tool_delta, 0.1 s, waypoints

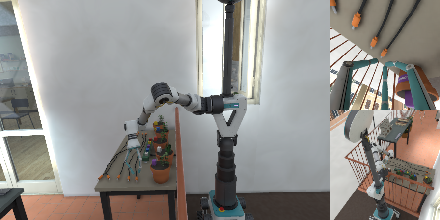R -209 685 1066, 16 86 -48, 98 -6 21, 17, tips 0 -31 200, 6 3 200, -6 4 200. Base. Camera 746, -2 27 96, 100 6 0

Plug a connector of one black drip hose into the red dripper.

R515498526500500500499t500500500i499499500m500500500 B500500500
